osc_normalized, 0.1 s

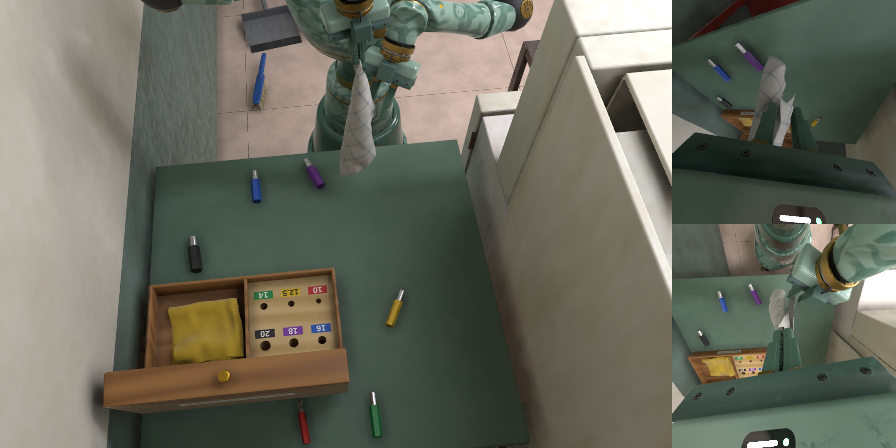R 304 -138 1245, 0 6 -100, 10 99 6, 2. L 295 -89 1059, 30 -43 -85, 72 69 -9, 21. Base. Camera 1073 -476 2086, -47 17 -87, 38 93 -2

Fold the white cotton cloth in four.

[0.000, 0.000, 0.000, 0.000, 0.000, 0.000, 1.00, 0.002, -0.006, -0.008, 0.000, 0.000, 0.000, 0.61, 0.000, 0.000, 0.000]
